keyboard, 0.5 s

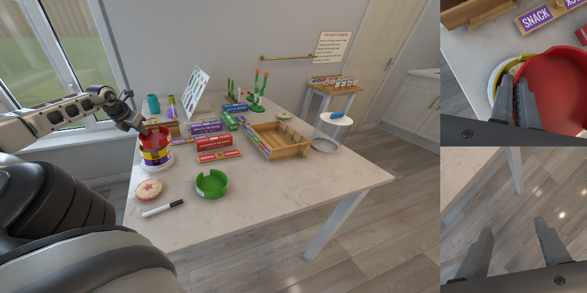R 529 254 174, 14 88 46, 96 0 -29, 50. L -311 342 579, 20 87 46, 92 -1 -39, 5. Base. Head 43 35. Camera 1368, 0 58 81, 100 0 0

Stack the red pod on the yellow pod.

L> a14 f23 w7 x5
